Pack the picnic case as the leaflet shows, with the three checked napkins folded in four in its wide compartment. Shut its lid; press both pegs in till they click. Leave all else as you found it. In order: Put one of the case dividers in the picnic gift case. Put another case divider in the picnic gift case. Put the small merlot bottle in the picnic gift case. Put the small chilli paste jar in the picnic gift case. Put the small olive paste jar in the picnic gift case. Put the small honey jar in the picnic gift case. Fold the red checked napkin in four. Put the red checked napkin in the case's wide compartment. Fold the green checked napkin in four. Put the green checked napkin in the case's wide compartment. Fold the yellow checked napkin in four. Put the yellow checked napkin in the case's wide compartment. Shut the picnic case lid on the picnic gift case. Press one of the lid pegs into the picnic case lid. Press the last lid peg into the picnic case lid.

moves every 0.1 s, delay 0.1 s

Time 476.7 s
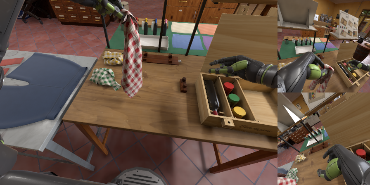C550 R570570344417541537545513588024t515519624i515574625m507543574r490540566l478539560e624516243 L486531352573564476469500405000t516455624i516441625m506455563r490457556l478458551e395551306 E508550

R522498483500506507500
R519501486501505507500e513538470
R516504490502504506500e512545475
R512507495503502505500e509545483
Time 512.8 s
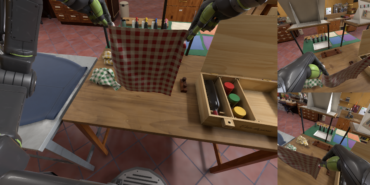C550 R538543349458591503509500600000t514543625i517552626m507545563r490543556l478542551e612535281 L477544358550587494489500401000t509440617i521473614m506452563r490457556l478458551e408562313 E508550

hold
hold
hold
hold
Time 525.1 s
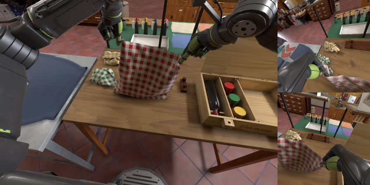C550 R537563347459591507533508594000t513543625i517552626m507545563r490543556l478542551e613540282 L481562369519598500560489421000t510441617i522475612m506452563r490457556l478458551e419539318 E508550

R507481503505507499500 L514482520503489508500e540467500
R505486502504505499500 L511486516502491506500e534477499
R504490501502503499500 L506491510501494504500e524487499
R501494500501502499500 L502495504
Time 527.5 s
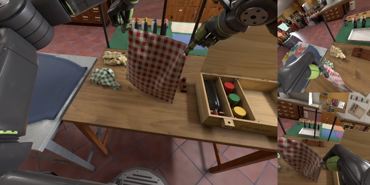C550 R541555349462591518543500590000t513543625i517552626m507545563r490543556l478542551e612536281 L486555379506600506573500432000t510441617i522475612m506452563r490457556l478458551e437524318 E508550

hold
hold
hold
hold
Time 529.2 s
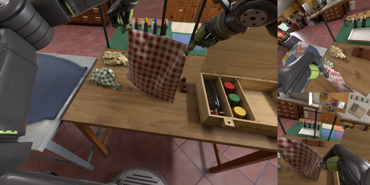C550 R541556349462591518543500590000t513543625i517552626m506545563r490543556l478542551e612536281 L485556378506600506573500432000t510441617i522475612m506452563r490457556l478458551e437524318 E508550

R497517489 L492516492e487497497
R495517487500500501500 L492517489e486498497
R493517486499500501500 L492516487e487501498
R492515485498500501500 L491515485e486503498
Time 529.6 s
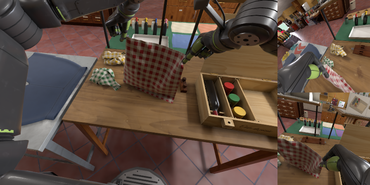C550 R539564344461590518543501590000t513543625i517552626m507545563r490543556l478542551e614539280 L483564375506600506573500432000t510441617i522475612m506452563r490457556l478458551e431523317 E508550

R492514485498500501500 L491515485e486501497
R491513485498500501500 L492513484e488497496
R490513484498500501500 L492513484e488498496
R490514484498500501500 L491514484
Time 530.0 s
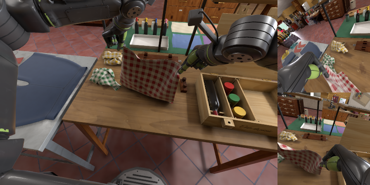C550 R536570338460590515543504590000t513543625i517552626m507545563r490543556l478542551e615542279 L479570368506600506573500432000t510441617i522475612m506452563r490457556l478458551e425523316 E508550

R491515485498500501500 L492514485
R492515486498500501500 L492515485
R492515485498500501500 L492515485
R492515485498500501500 L492515485
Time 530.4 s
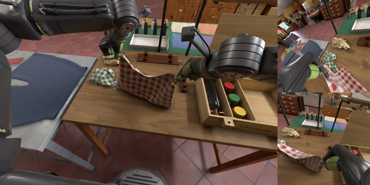C550 R532577332458590512543507590000t513543625i517552626m507545563r490543556l478542551e614544280 L476577362506600506573500432000t510441617i522475612m506452563r490457556l478458551e420525315 E508550

R492514485498500501500 L492515485
R492514485498500501500 L492515486
R492515485498500501500 L492515486
R492515486498500501500 L492515485
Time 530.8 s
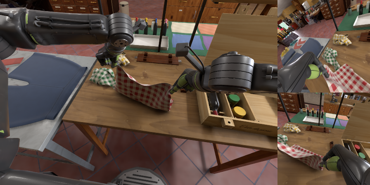C550 R529584326457590510542511590000t513543625i517552626m507545563r490543556l478542551e614547282 L472584356506600506573499432000t510441617i522475612m506452563r490457556l478458551e415528314 E508550

R492515485498500501500 L492515485e492505498
R493515485498500501500 L493515485e493504498
R493516485498500501500 L493515485e492505498
R492515486498500501500 L492516486
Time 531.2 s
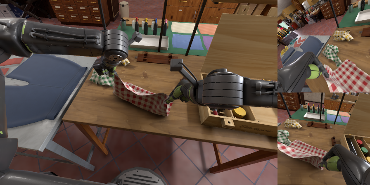C550 R526591319456589507542514590000t513543625i517552626m507545563r490543556l478542551e613551283 L469591350507600506573499432000t510441617i522475612m506452563r490457556l478458551e411531313 E508550

R492514487498500501500e495506505 L493515487
R494511489498500501500 L494511489
R497506493 L496506493
R499502496 L499502496
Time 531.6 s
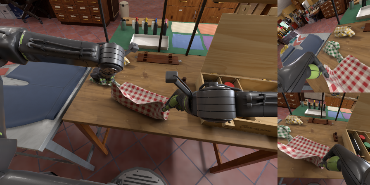C550 R523597315454589505542517589000t513543625i517552626m507545563r490543556l478542551e611554285 L467597345507600506573499432000t510441617i522475612m506452563r490457556l478458551e409533312 E508550

L500500498
hold
hold
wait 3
R502501501499500500500 L501500502
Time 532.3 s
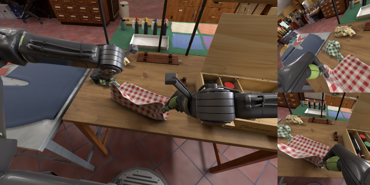C550 R523597314454589504542517589000t513543625i517552626m507545563r490543556l478542551e611555285 L466598344506600506573499432000t510441617i522475612m506452563r490457556l478458551e408534312 E508550

R505502504499499501500 L501502506499499501500
R508504508498498501500 L502505509498498502500
R511506512498498501500 L503506511498498501500
R510507512498499501500 L504508512498499501500
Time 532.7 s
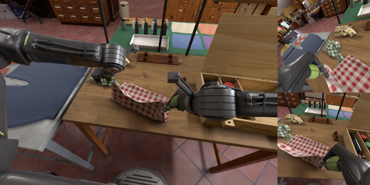C550 R525598316454589502540519589000t513544625i517552626m506545563r490543556l478542551e613555283 L467599347505600504574499433000t510441617i522475612m506452563r490457556l478458551e410535314 E508550

R508508512498500501500 L504509513
R507510512 L505510512499500501500
R507511511499500501500 L506510512499500501500
R506511511499500501500 L507511511499500501500
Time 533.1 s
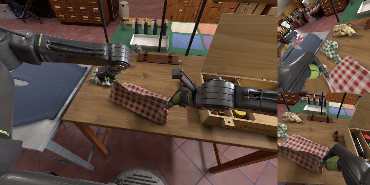C550 R528602322452588499539522589000t513544625i517552626m507545563r490543556l478542551e616557279 L469603353504600502575498434000t510441617i522475612m506452563r490457556l478458551e414537316 E508550

R506511511499500501500 L507510511499500500500e511503505
R506511511499500500500 L507510511499500500500
R506511511498500500500 L507510511499500501500
R505511511 L506511511
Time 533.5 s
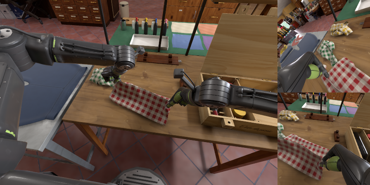C550 R531608327451587497539524589000t513544625i517552626m507545563r490543556l478542551e616560277 L472609358503600499575497434000t510441617i522475612m506452563r490457556l478458551e419539318 E508550

R506510511 L506510512500500500500
R506510511 L506510512
R506509512 L506509512
R506509512e499501501 L506509512
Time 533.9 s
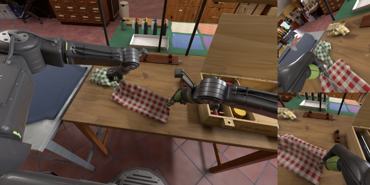C550 R534613333451587496539526589000t513544625i517552626m507545563r490543556l478542551e616562277 L475614363502600498575497434000t510441617i522475612m506452563r490457556l478458551e424543320 E508550

R506510512e500499501 L506509512
R506509512e499503501 L505508510
R506508511e499503501 L504507508
R505506508e499502501 L503505506
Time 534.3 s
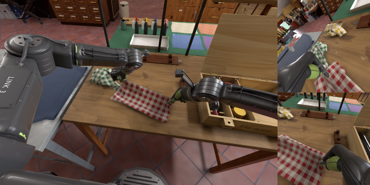C550 R537618338451587496539526589000t513544625i517552626m507545563r490543556l478542551e616563277 L477618369502600499575498434000t510441617i522475612m506452563r490457556l478458551e428546322 E508550

R503503505 L502502504
L501501502
hold
R499499499
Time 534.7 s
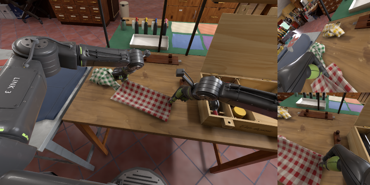C550 R538620341451587496539526589000t513544625i517552626m507545563r490543556l478542551e616563277 L478620371502600499575498434000t510441617i522475612m506452563r490457556l478458551e431547322 E508550

hold
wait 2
R500500500 L500500500499500500500
R501501502499500501500 L501501502
R502502504 L502503503499500501500
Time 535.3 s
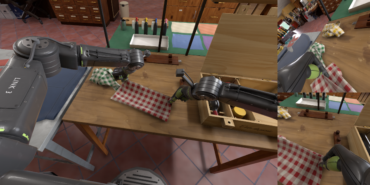C550 R538620342451587496539526589000t513544625i517552626m507545563r490543556l478542551e616564277 L479620371502600498575497434000t510441617i522475612m506452563r490457556l478458551e431547322 E508550

R503503505 L502505504499500501500
R503504505499500500500 L502506505498500501500
R503504505 L502505505
R503503505499500501500 L502505505499500500500
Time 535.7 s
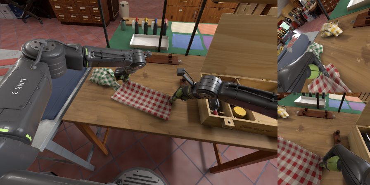C550 R540622344450587495538528588000t513544625i517552626m507545563r490543556l478542551e615564278 L480623374501600496575497434000t510441617i522476612m506452563r490457556l478458551e434549323 E508550

R503503505 L501505505499500501500
R502502503499500500500 L501504503
R500501502 L501502502
L500500500500500500500
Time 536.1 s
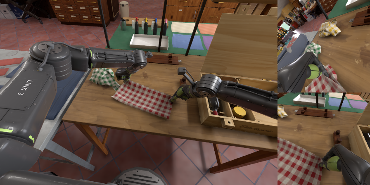C550 R541623346450586493538529588000t513544625i517552626m506545563r490543556l478542551e615565278 L481625376500600494575496434000t510441617i522476612m506452563r490457556l478458551e437551323 E508550

L499499499
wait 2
R500499499t506536482i507464479 Lm500502500
Rt505525488i505474486m500500502r500499502l500499501 Lt506493496i499494504m500503502r500501502l501501501
Rt503504497i501497498m500500504r500499504l500499503 Lt502511503i496480509m500504506r500501504l501502505
Rt502487500i498512501m500498508r500496507l501498507 Lt501523506i494464513m500506508r500503507
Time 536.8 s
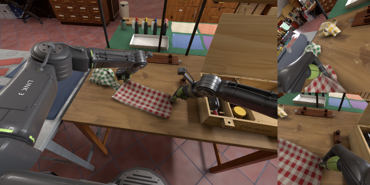C550 R541623346450586493538529588000t513544625i517552626m506545563r490543556l478542551e615565278 L481625376500600494575496434000t510441617i522475612m506452564r490457556l478458551e437551323 E508550

Rt502486500i498513500m500499509r500498508l501499504 Lt501526507i494463514m500504510r500502507
Rt503486499i498512499 Lt504528506i494460511m500502505r500501505
Rt500494499i499504499m500500502l500500502 Lt509525504i495467505m500500502r500500502l500500502
Rt500499500m500500501 Lt507510502i498490501m500499501r500500502
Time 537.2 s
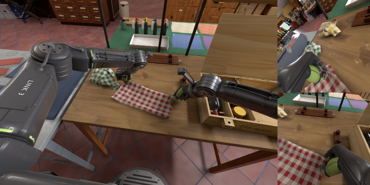C550 R541624346450586493538529588008t515531625i515563625m507543573r490540565l479540557e615565278 L481625376500600494575496434002t510465623i516440625m506457573r490460564l479460556e437551323 E508550

Ri500499501 Lt504499500i500505499
Rt500502500l500500501 Lt501494500i501510500l500500501
Rt500501500i500499500 Lm500500501
Ll500501501
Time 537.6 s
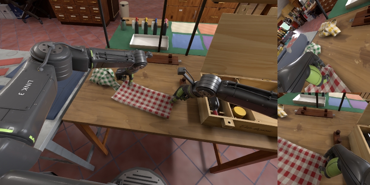C550 R541623346450586493538529588009t515530624i515564626m507543574r490540566l478540559e615565278 L481625376500600494575496434014t516473625i515432626m506456574r490460566l479460558e437551323 E508550

hold
hold
Rl501499501 Ll501500501
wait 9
R499498499
hold
hold
hold
R501498502t500490500i500510500 L499498502t500505500i500496500
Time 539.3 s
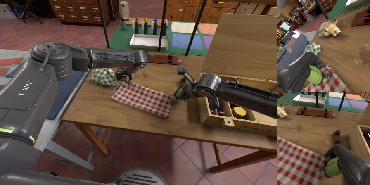C550 R541623346450586493538529588009t515530624i515563625m507543574r490540566l479539560e615565278 L481625376500600494575496434010t515471625i515435626m506457574r490460566l479461560e437551323 E508550

R503496504 L499496506
R504492505 L499494509t500504500
R504489505 L499492510
R503487504e500498500 L498489511e507494500
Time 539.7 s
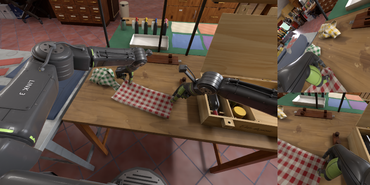C550 R542621348450586493538529588023t515520624i515573625m507543574r490540566l479539560e615564278 L480624379500600494575496434017t515476625i515432626m506457574r490460566l479461560e438551323 E508550

R502485504e500492502 L498486510
R501484502 L497483508
R500483501 L497484506
R499483500502497497500 L496482504501503499500
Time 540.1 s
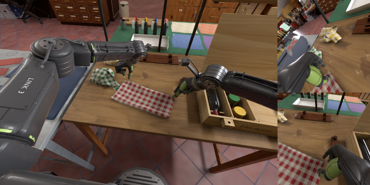C550 R543615350450586493538529588024t515520624i515573625m507543574r490540566l479539560e615561279 L480618383500600494575496434017t515476625i515431626m506457574r490460566l479461560e440549323 E508550

R499484500504493494500 L494482501501507498500
R497485499505491493500 L491482500502510498500
R497485499505491493500 L490483499503511498500
R497486499505491492500 L490484498503512498500
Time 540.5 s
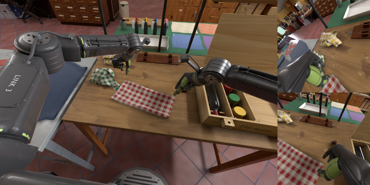C550 R543609350458590494531521593024t515520624i515573625m507543574r490540566l479539560e615558279 L477610385501600496567496425017t515476625i515431626m506457574r490460566l479461560e434544322 E508550

R497487499505492492500 L489485499503511497500e476490494
R497488498504492493500 L487486498502510497500e476490493
R497487498505491493500 L486486497502510498500
R496488497505491493500 L486487496503510498500
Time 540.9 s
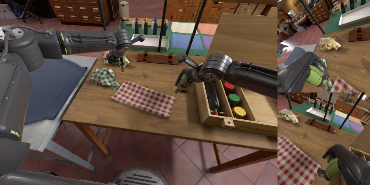C550 R543604350469595496521511597024t515520624i515573625m507543574r490540566l479539560e615554280 L473605384505600500553497416017t515476625i515431626m506457574r490460566l479461560e423540319 E508550

R496489497505492493500 L486488496503510498500
R496490497504493493500 L487490496502508498500
R496492497503494494500 L489491496501507499500
R497494497503495496500 L492493496501505499500
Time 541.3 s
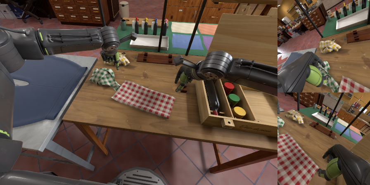C550 R542600349480598499510503599024t515520624i515573625m507543574r490540566l479539560e614552281 L467600383508600502541499409017t515476625i515431626m506457574r490460566l479461560e412538315 E508550

R498496498502496498500 L495495497501503499500
R500498498501498499500
hold
R500499499 L500499498
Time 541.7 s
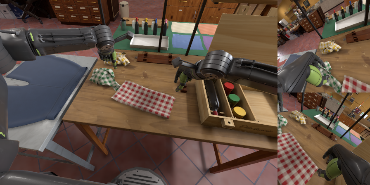C550 R541599348483598501505500600024t515520624i515573625m507543574r490540566l479539560e614551281 L465599382509600503538500407017t515476625i515431626m506457574r490460566l479461560e408538313 E508550

hold
R499499499t500495500i500506500
R496499499500497499500t500494500
R491499500500493499500
R485500501501488498500
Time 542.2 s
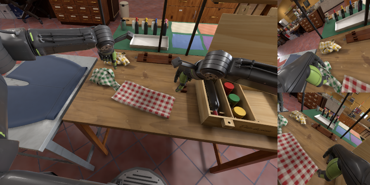C550 R541599348483599501504500600029t515517624i515578625m507543574r490540566l479539560e614551282 L465599382508600503538500407017t515476625i515431626m506457574r490460566l479461560e408538313 E508550

R481501501501484497500
R479502501501482497500e491498511
R479502501501482498500e490498511
R480503501501483498500e490500511
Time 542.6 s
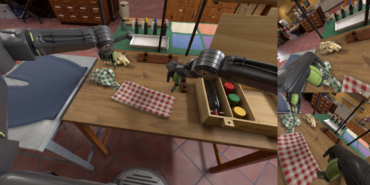C550 R533600349487599498482499598032t515514624i515579625m507543574r490540566l479539560e610551285 L465599382508600503538499407017t515476625i515431626m506457574r490460566l479461560e408538313 E508550

R480504501501483497500
R480504501501482497500
R481504501501482498500
R481505501501483498500
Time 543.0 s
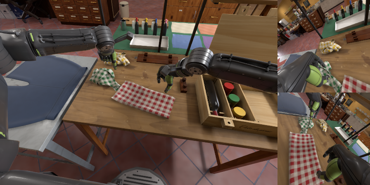C550 R524602350492600497456500590032t515514624i515579625m507543574r490540566l479539560e605551290 L465599382508600503538499407017t515476625i515431626m506457574r490460566l479461560e408538313 E508550

R481506501502483499500
R481508501502482499500
R481509501502482499500
R481511501502482499500
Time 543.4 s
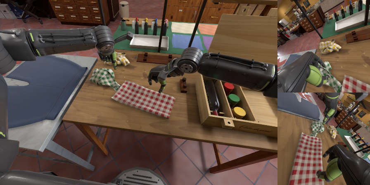C550 R516605351496600497434499575032t515514624i515579625m507543574r490540566l479539560e600553294 L465599382508600503538499407017t515476625i515431626m506457574r490460566l479461560e408538313 E508550

R482512501502483500500
R484514500502483500500
R486517500502483499500
R489521500502486499500e487511506
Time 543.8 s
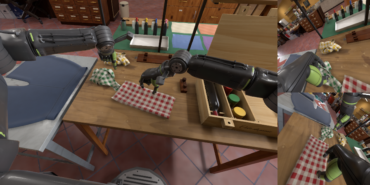C550 R508611352497600499417498555032t515514624i515579625m507543574r490540566l479539560e594558298 L465599382508600503538499407017t515476625i515431626m506457574r490460566l479461560e408538313 E508550

R492523500502491500500
R495519499501496500500
R498513499
R500506499
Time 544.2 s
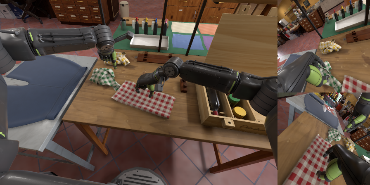C550 R504620352498600501409498542032t515514624i515579625m507543574r490540566l479539560e589563300 L465599382509600503538499407017t515476625i515431626m506457574r490460566l479461560e408538313 E508550

R501501498500500500500
hold
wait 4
R502498500
hold
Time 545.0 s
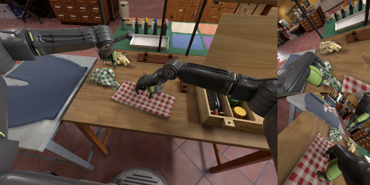C550 R504622352499600501409499542032t515514624i515579625m507543574r490540566l479539560e589564300 L465599382509600503538499407017t515476625i515431626m506457574r490460566l479461560e408538313 E508550

R501499499
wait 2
R500500499
R500502499
R500504498
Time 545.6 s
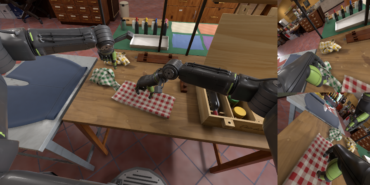C550 R504622352499600501409499542032t515514624i515579625m507543574r490540566l479539560e589564300 L465599382509600503538499407017t515476625i515431626m506457574r490460566l479461560e408538313 E508550

R500506498
R500505498
R500503498
hold
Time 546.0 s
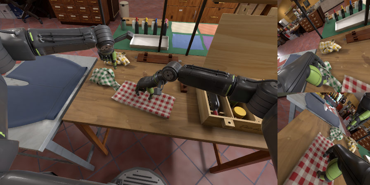C550 R504624352499600501409498542032t515514624i515579625m507543574r490540566l479539560e588565300 L465599382509600503538499407017t515476625i515431626m506457574r490460566l479461560e408538313 E508550

hold
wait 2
R500500499
R500501499
R501502499
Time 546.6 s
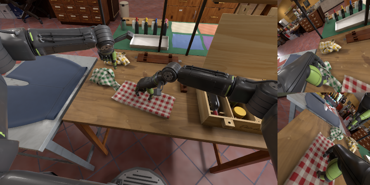C550 R504625352499600501409498542032t515514624i515579625m507543574r490540566l479539560e588566300 L465599382509600503538499407017t515476625i515431626m506457574r490460566l479461560e408538313 E508550

R501502499
R501501499
R500501499
R500501499
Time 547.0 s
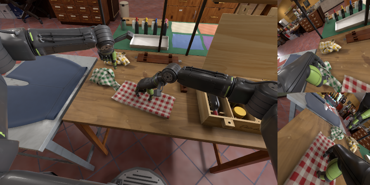C550 R504626352499600500409499542032t515514624i515579625m507543574r490540566l479539560e588566299 L465599382509600503538499407017t515476625i515431626m506457574r490460566l479461560e408538313 E508550

R500502499
R501503499
R501499499
hold
Rt501501500
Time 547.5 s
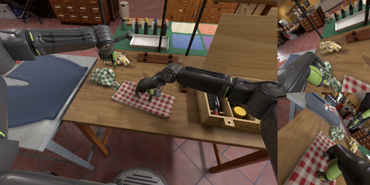C550 R504626352499600500409499542033t515514624i515579625m507543574r490540566l479539560e588566300 L465599382509600503538499407017t515476625i515431626m506457574r490460566l479461560e408538313 E508550

Rt500501500
Rt500501500
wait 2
R500501499
R500502499
R500503498
R501504498
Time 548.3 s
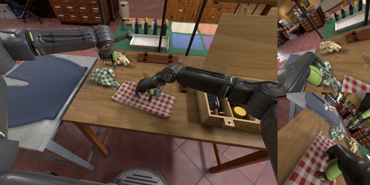C550 R504626352499600501409499542033t515513624i515579625m507543574r490540566l479539560e588567300 L465599382509600503538500407017t515476625i515431626m506457574r490460566l479461560e408538313 E508550

hold
R501503499t501502500
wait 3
Rt500506500i500495500
Rt500505500
Ri500495500
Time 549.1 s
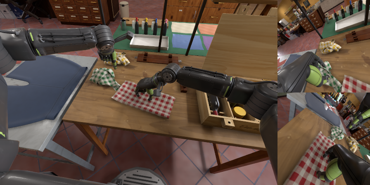C550 R504626352499600501409499542031t515514624i515577625m507543574r490540566l479539560e588567300 L465599382508600503538499407017t515476625i515431626m506457574r490460566l479461560e408538313 E508550

Rt500505500i500495500
Ri500495500
Rt501500500i500495500
Ri500495500
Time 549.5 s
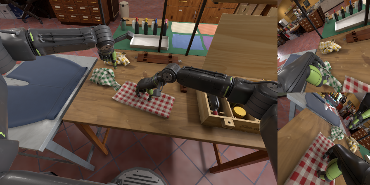C550 R504626352499600501409499542027t515516624i515572626m507543574r490540566l479539560e588567300 L465599382508600503538499407017t515476625i515431626m506457574r490460566l479461560e408538313 E508550

Ri500494500
Ri500494500
Rt500501500i500494500
Rt500501500i500493500
R502504498i501493499
